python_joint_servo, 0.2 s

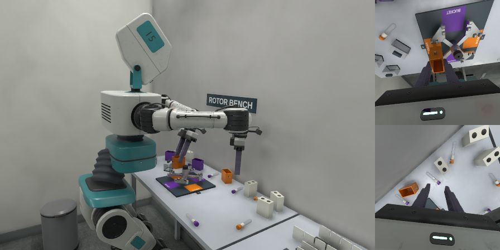R joints 96 50 -100 96 -87 84 -89, 485 -267 815, 0 1 -100, -71 -70 0, 48. L joints 92 16 -99 97 -65 86 -101, 313 16 811, -41 0 -91, 0 -100 0, 37. Torso joints 262. Base. Camera -306 -1068 1232, 52 84 -18, 85 -52 3
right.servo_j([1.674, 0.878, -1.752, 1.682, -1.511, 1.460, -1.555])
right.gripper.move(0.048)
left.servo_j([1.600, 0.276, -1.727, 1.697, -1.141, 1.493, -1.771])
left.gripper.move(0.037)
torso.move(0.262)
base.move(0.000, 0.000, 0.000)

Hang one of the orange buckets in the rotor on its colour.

right.servo_j([1.652, 0.882, -1.733, 1.575, -1.519, 1.466, -2.077])
left.servo_j([1.600, 0.276, -1.728, 1.696, -1.141, 1.493, -1.771])
left.gripper.move(0.031)
